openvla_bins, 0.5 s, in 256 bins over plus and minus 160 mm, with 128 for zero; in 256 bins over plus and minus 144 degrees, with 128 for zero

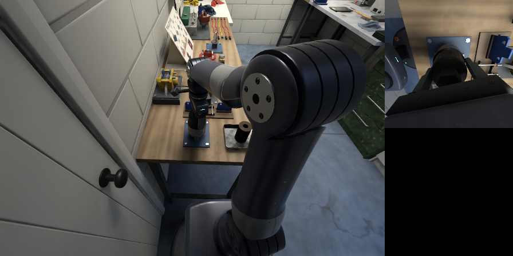R 22 -40 653, 0 62 78, -24 -76 60, 80. Base. Camera 597, 0 -62 -78

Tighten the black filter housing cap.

128 128 128 128 105 100 186 128 128 128
